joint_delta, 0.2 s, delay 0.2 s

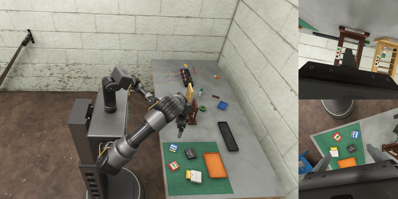R joints 138 -14 -129 96 -33 41 -154, 453 58 306, 0 0 -100, 0 100 0, 110. L joints 15 60 -49 116 19 -45 58, 561 388 94, 90 2 -43, -3 100 0, 0. Torso joints 763. Base. Camera 196 -742 1331, 5 72 -69, 100 -1 6

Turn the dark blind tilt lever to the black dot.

R499500499499500500499500 L515463495467499511480501 B500500500
